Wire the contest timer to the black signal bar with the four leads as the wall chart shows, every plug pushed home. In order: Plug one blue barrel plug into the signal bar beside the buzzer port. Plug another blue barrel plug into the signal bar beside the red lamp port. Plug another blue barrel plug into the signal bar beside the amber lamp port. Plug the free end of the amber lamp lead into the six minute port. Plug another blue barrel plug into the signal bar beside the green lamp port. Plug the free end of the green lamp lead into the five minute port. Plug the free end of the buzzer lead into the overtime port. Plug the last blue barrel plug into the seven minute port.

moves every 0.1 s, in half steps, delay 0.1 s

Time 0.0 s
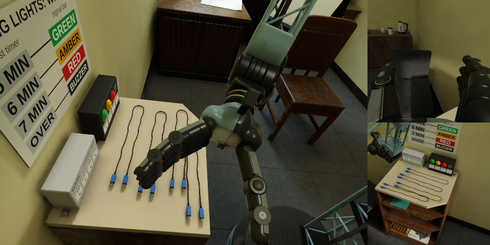C545 R512574281461523411408493539152t500408676i530590678m500590678r470590678e581456380

hold
Ri500503499r500503499
Ri500513494r500513494
Ri500520490r500520490
Ri500528482r500528482
Ri500522485r500522485
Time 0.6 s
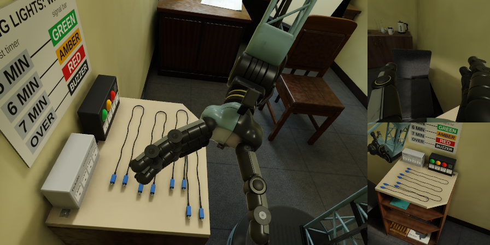C545 R512574281461523411408493539152t500408676i530605671m500590678r470605671e581456380

Ri500515489r500515489
Ri500507494r500507494
hold
hold
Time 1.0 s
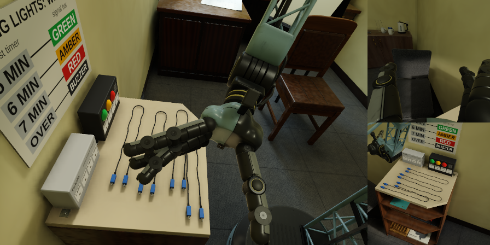C545 R512574281461523411408493539152t500407676i530623659m500590678r470623659e581456380

R502504499502498499500t500504500m500497500
R506508498503494497500t500507500m500493500
R512518498503488495500t500510500m500490500
R519526498507482492500t500511500m500490500
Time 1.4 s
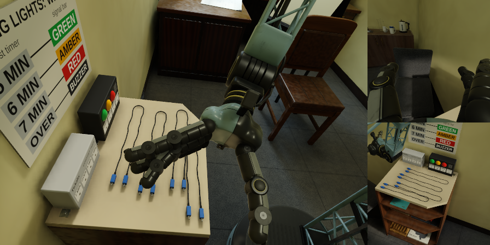C545 R513575281464525410407494536149t500413676i530621661m500585679r470621661e580456379

R524536501511478488500t500510499m500490499
R530544502514472486500t500508499m500490499
R533550506517470483500t500506499m500489499
R535552515520472484500t500506500m500489500
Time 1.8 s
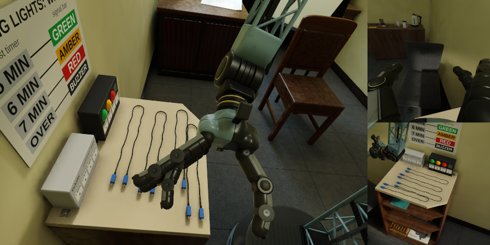C545 R518582281478532408403499522126t500423676i530621661m500573678r470621661e576456375

R539552523523474484500t500507500m500489500
R542552530525474483500t500508500m500489500
R540552540527476483500t500508500m500489500
R542550548531480485500t500509500m500489500
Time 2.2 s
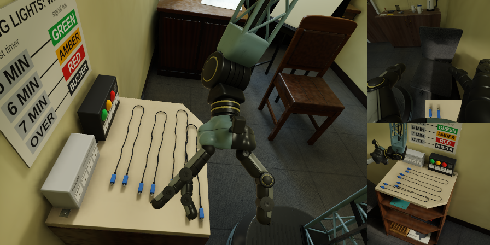C545 R527595286503549413401510502103t500431676i530621661m500558678r470621661e570455366

R544552557534482488500t500509500m500488498
R543556563535486489500t500509500m500488493
R536566566533490496500t500509500m500488488
R530576566531494503500t500509500m500489485e484506480
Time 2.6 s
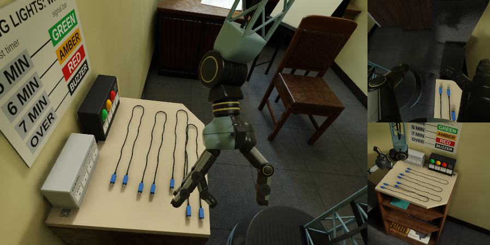C545 R536607298516566427402518495079t500441676i530621661m500543673r470621661e566453357

R521586560529500513500t500509500m500490489
R505592550525506518500t500509496m500490494
R490592539519510523500t500510491m500490498
R473588527514514530500t500511486m500490499e507564587
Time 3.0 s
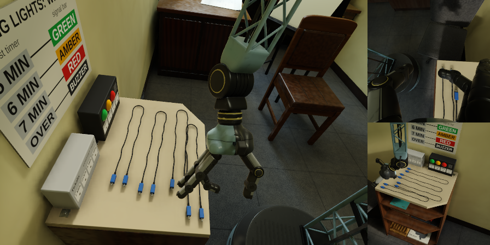C545 R539625310508579439400510499055t500451674i530621661m500530660r470621661e564458359

R467576519510516531500t500511485m500495500e521572602
R468560511506514529500t500511489m500495500e530576607
R472542507503512523500t500509494m500496500
R481526505503510516500t500507499m500497500
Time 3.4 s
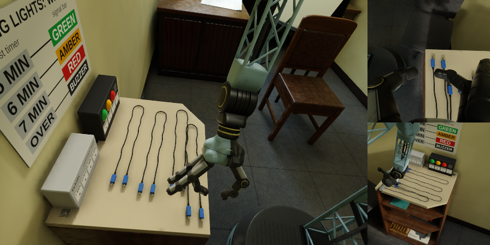C545 R532640314487581443401490508033t500466658i530621661m500522660r470621661e566472377

R488514504t500506501
R493504501501504504500t500505501
R496500498500502503500t500506500
Rt500505500
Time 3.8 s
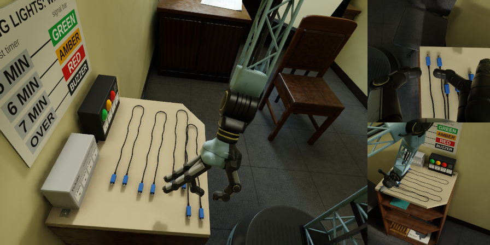C545 R529643314481581445402485512024t500472658i530621661m500520660r470621661e571481389

Rt500505500
Rt500501499m500497499
Rt500504497i500501499m500491496r500501499
Rt500502500i500504496m500500501r500504496
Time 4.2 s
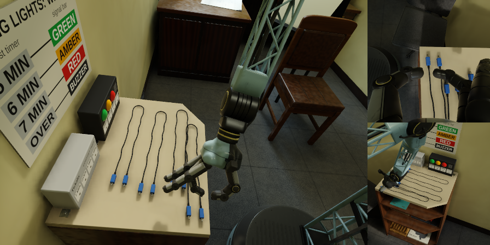C545 R529643314480581444402485512018t500477658i530621661m500519660r470621661e573481391

Ri500505496m500503501r500505496
R499504498i500505496m500505502r500505496
R496510498i500505496r500505496
R492522496
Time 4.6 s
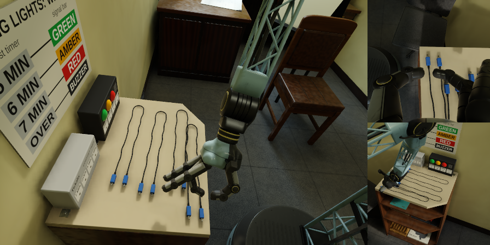C545 R529643314480581444402485512017t500478658i530624658m500519660r470624658e572482391

R489534493i500501499r500501499
R490540490
R492538491
R496532488
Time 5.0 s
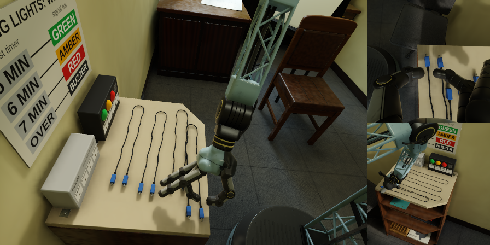C545 R527650313481581444402485512018t500478658i530625657m500520660r470625657e570489392

R498522488501502502500
R501514489
R501506492
R499506493
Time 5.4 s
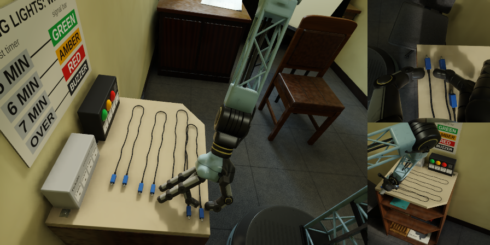C545 R527654311480581445402484512017t500479657i530625657m500520660r470625657e571497397

Rt500498502
Rt500499502m500498500
Rt500502502m500495500
hold
Rt500502502m500495500
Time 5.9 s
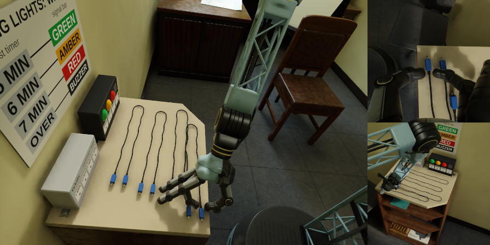C545 R527654310480581445402484512015t500481656i530625657m500519660r470625657e571498397

Rt500502502m500495500
Rt500502502m500495500
Rt500499501i500499501m500498499r500499501
Rt500502499i500496504m500493496r500496504
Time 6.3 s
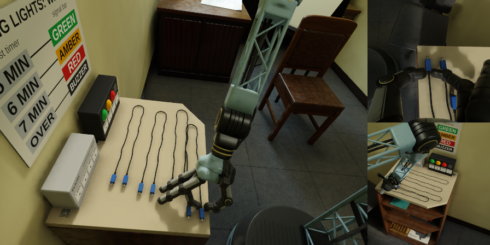C545 R527654310480581445402484513006t500484657i530625657m500514661r470625657e571498397

Rt500505497i500493506m500489492r500493506
R499504498i500491507m500488493r500491507
Rt500507497i500490508m500487493r500490508
Ri500493505r500493505
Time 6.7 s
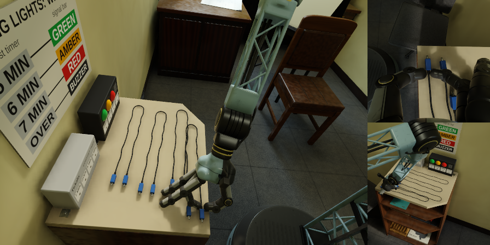C545 R527654310480581445402484513006t500483656i530614666m500513660r470615665e571498397

Ri500497502r500495503
Ri500498501r500495503
Ri500496502r500493504
R500502500i500495503r500492505
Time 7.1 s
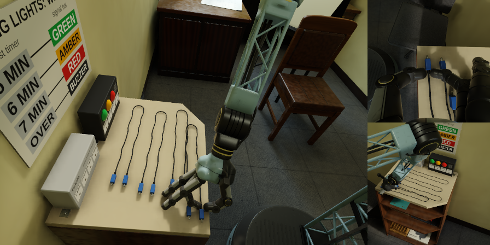C545 R527654310479581445402484512006t500483656i530609669m500513660r470612667e572499398

R500496500i500494503r500492505
R503488500i500494503r500492505
R501474507500502497500r500492505
R495462517500506497500t500508496i500495502r500493504
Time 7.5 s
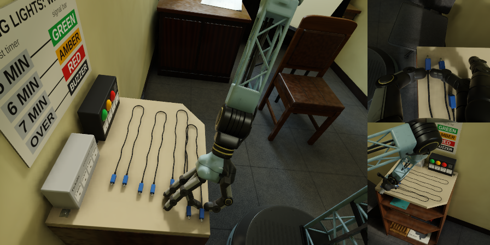C545 R527653310479581445402484513005t500483657i530601673m500512660r470605671e573498399

R482458538502516499500t500507496i500495502m500490494
R468460559502526499500t500505497i500495502m500493496r500496502
R456462579503534497500t500503498i500496502m500495498r500497501
R448462586503536497500t500504498
